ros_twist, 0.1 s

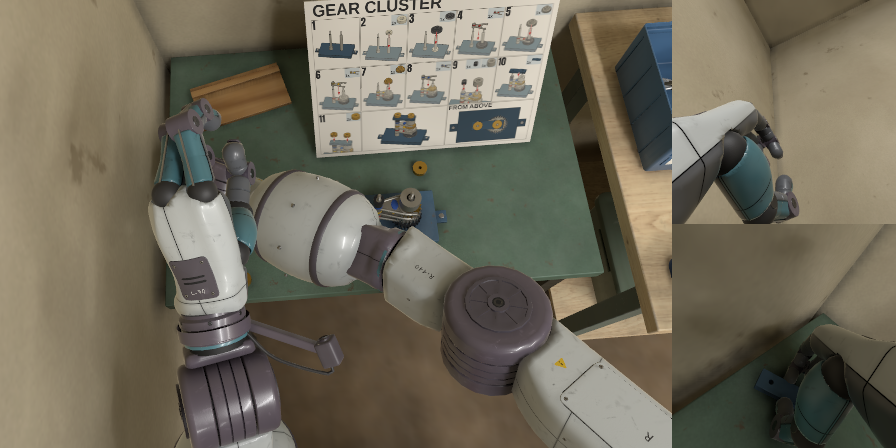R 836 299 848, -2 7 -100, 98 18 0, 10, tips 24 36 132, 26 79 134, 9 54 89. L 643 194 1386, 95 -28 -15, -22 -23 -95, 14, tips 24 -34 133, 26 -83 135, 9 -54 93. Camera 369 153 1849, 32 -8 -95, -26 -97 -1

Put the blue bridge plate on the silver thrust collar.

right_twist: {linear: {x: 0.012, y: 0.008, z: 0.035}, angular: {x: 0.00, y: 0.00, z: 0.00}}
right_gripper: {position: 0.000}
right_thumb: {thumb_x: 0.000, thumb_y: 0.019, thumb_z: -0.004}
right_index: {index_x: 0.000, index_y: 0.000, index_z: 0.000}
right_middle: {middle_x: 0.000, middle_y: 0.000, middle_z: -0.009}
left_twist: {linear: {x: 0.000, y: 0.000, z: 0.000}, angular: {x: 0.00, y: 0.00, z: 0.00}}
left_gripper: {position: 0.014}
left_thumb: {thumb_x: 0.000, thumb_y: 0.000, thumb_z: 0.000}
left_index: {index_x: 0.000, index_y: 0.000, index_z: 0.000}
left_middle: {middle_x: 0.000, middle_y: 0.000, middle_z: 0.000}
